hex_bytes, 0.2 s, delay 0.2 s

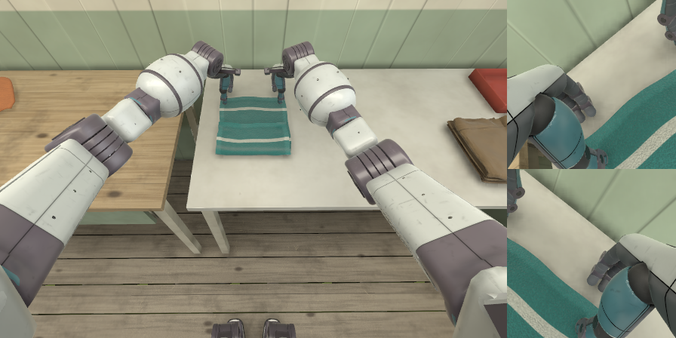R 105 668 793, 0 100 -4, -13 4 99, 55, tips 21 20 153, 30 96 155, 6 96 154. L -114 670 793, -1 100 -4, -13 -4 -99, 56, tips 21 -20 153, 30 -96 155, 6 -96 154. Base. Head 0 58. Camera 706, 0 85 53, 100 0 0

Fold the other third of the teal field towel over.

8038107F68008008008898008008008008008008008008007FE7FC7FC800800800868800800800800800800800800800800800800800800
